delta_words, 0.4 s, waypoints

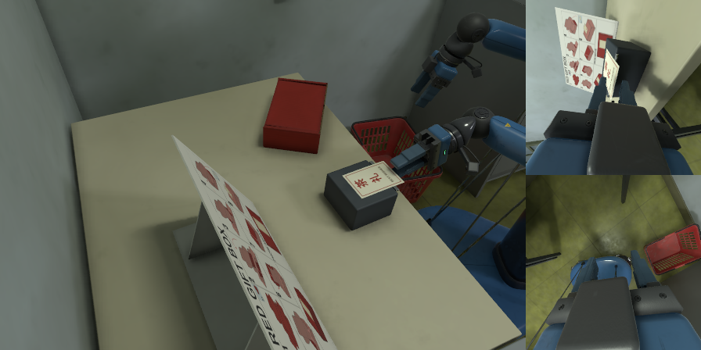R 458 698 1002, -34 94 2, 6 0 100, 62. L 308 657 661, -87 24 -42, 22 97 10, 26. Base. Camera 1537, 0 72 70, 100 0 0

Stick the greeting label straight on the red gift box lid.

R right 0 L left 14 down 4 near 7 B500500500
